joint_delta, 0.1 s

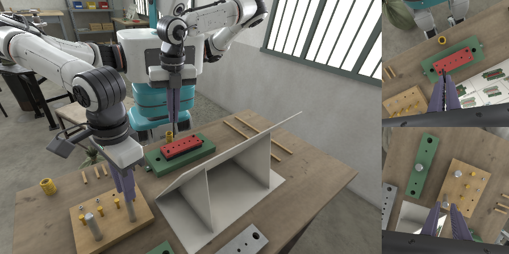R joints 121 38 -124 79 -64 83 102, 537 -277 147, 0 0 -100, -94 -34 0, 25. L joints 127 -2 -103 88 128 -80 71, 357 -81 197, 0 0 -100, 19 98 0, 4. Torso joints 309. Base. Camera 854 -282 539, -72 39 -58, 45 89 4

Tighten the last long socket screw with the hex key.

R500500500499500500499500 L529463463462543524724496 B500500500
